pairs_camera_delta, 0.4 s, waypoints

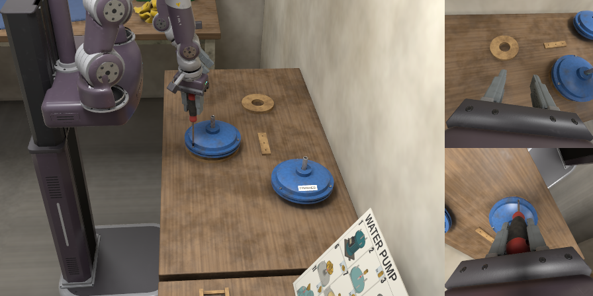R -90 -125 1608, 3 73 68, -92 -24 30, 33. L -55 -292 1867, 68 67 28, -26 59 -76, 48. Base. Camera 1080, 2 -79 -61

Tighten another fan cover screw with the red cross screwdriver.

R: position x=+2 y=+2 z=+0 rotation rx=-0.8 ry=+19.3 rz=+14.7 grip=-31 | L: position x=+0 y=+0 z=+0 rotation rx=+0.2 ry=+0.0 rz=+0.3 | base forward=+0 left=+0 turn_left=+0.0
